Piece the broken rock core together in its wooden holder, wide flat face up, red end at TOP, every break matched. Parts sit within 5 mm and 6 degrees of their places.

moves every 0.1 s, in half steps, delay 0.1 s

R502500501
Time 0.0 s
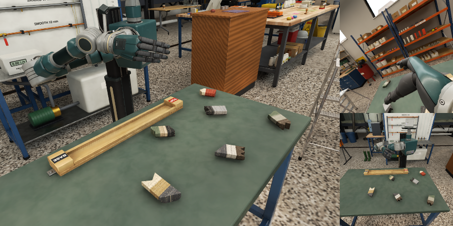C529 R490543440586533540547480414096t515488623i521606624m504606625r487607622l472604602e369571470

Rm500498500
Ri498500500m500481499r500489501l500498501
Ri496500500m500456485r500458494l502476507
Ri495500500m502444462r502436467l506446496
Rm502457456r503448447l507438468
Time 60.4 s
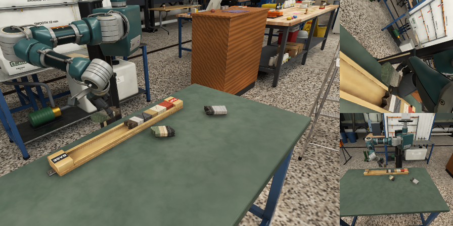C529 R439600437526593527428500569030t515516624i516575625m506545562r490542556l478542551e376536442

R526522481
R539532472502500500500
R542534469
R538534476
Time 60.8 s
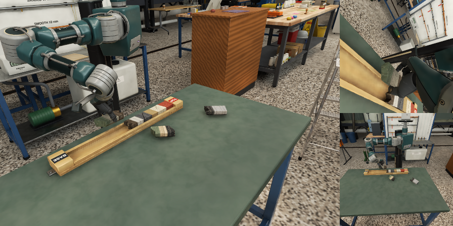C529 R443604434526592528428500569030t515516624i516575625m506545562r490542556l478542551e381537437

R525532486
R514528499
R508522506
R506514509t502515498i500485498r499501500
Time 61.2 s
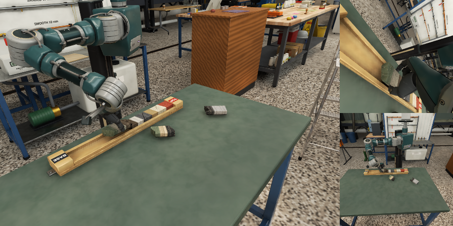C529 R449612430526592528428500569030t515516624i516575625m506545562r490542556l478542551e389537432

R506506509
R504502507
R503502503
Rt501513498i502486497
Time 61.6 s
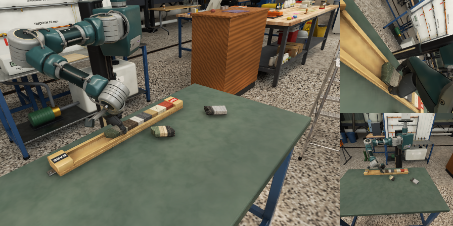C529 R450614431527592528428500569029t516516624i515576626m506545562r489543556l478542551e390537431

Rt500512498i501487497
Rt500511499i501488498
R500502502t500513498i501486497
Rt500510499i501489499
Rt501503500i501496500
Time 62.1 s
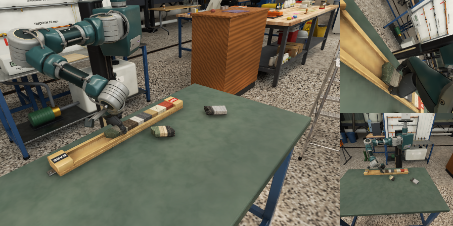C529 R450614431527592528428500569029t515516624i515576625m506545562r489543556l478542551e390537431

R503500503t501500500i500501500
Rt500498500i500501500
Rt500498500i500502500
Rt500497500i500502500
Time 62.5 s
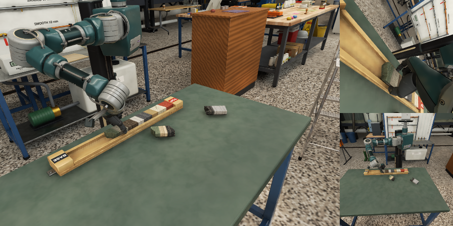C529 R450614431527592528428500569032t515515624i515579626m506545562r489543556l478542551e390537431

R500500502t500493500i500505500m500499502r500499501l500499501
R500498502t500487500i500512500m500499506r500500503l500500503
R500488502t500488500r500498505l501498505
R500474502t500494500m500500506r500499503l501499503e489506507
R500456502i500502500m500500506r501497504l501498504
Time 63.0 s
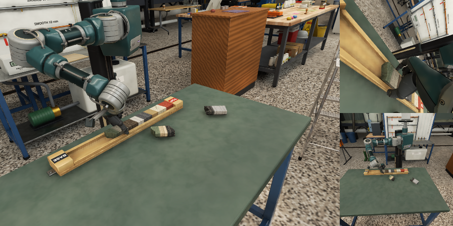C529 R451613431527592528428500569049t515503624i515590626m506544568r490542560l478540555e389538432

R500446502m500500505r501498504
R500444502i500499500m500500504l501499503
R500448502r500500502
R501454504r500501501l500500502
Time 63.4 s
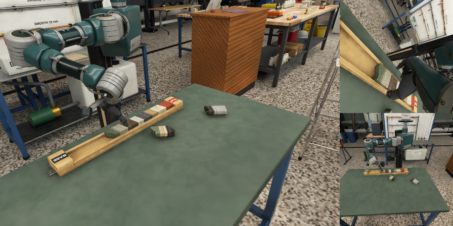C529 R450602431527592528428500569049t515503624i515590626m506544574r491539564l479539558e387538433

R500462502r499501501
R500472502
R500482502r500500501
R500490502
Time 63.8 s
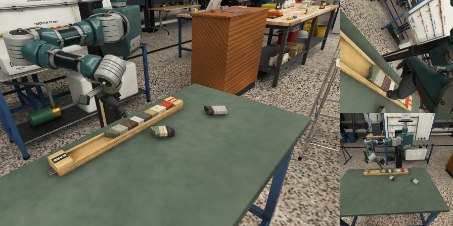C529 R450595431527592528428500569049t515503624i515590626m506544574r490540565l479539560e386537434

hold
hold
hold
B498502496
B493510484
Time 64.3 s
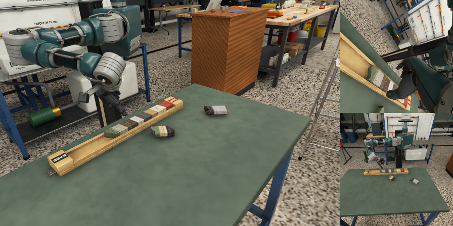C529 R450594431527592528428500569049t515503624i515590626m506544574r490540566l479539560e386537434

B486521465
R496496509500500498500 B480532448
B476539439
B476540438
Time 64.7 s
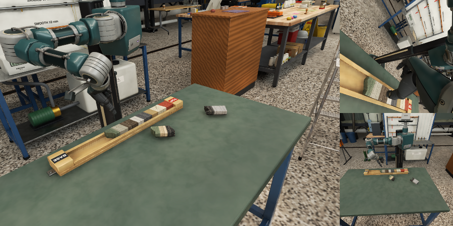C529 R438594438529592526434500575049t515503624i515590626m506544574r490540566l479539560e373537447

B478535445
B484525459
B492513478
hold
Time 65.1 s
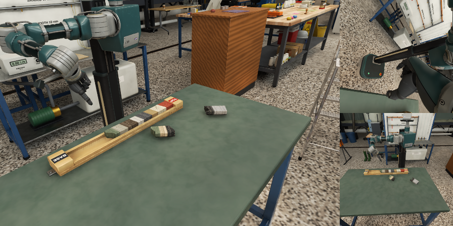C529 R414593456533592520447501585049t515503624i515590626m506544574r490540566l479539560e353537474

hold
hold
hold
R500496508
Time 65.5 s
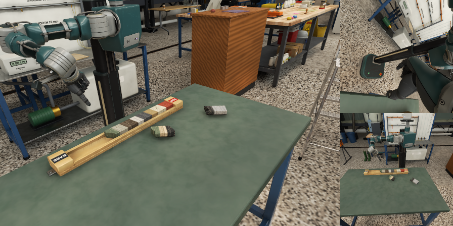C529 R414594455533592521448500585049t515503624i515590626m506544574r490540566l479539560e352537475

hold
hold
hold
R517500496500502500500
